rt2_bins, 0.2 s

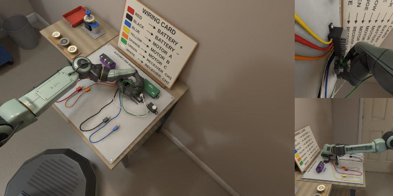R 639 -296 29, -22 -82 -52, 93 -34 15, 0, tips 15 46 124, 24 67 131, 8 54 76, -14 52 67. Base. Camera 315 -431 717, 42 12 -90, 45 -89 9

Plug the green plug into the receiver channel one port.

0 127 128 125 128 128 128 254 128 128 128 128 128 128 128 128 128 128 128 128 128 128 128
